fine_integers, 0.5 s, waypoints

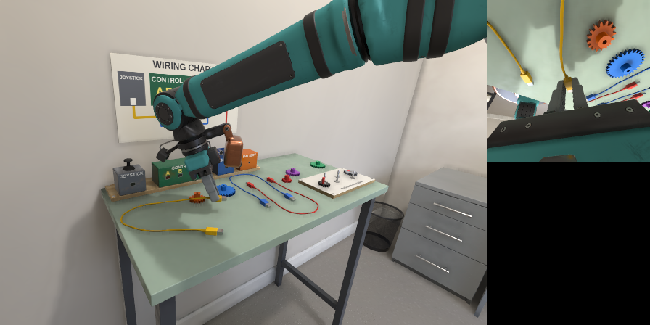R 643 264 52, -15 -34 -93, 92 -38 0, 14. Camera 130 471 328, 83 -46 -32, -46 -88 7
64296,26403,5209,24077,16060,-4701,1398

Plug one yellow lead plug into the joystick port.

66938,32635,8640,14096,24125,-2732,2
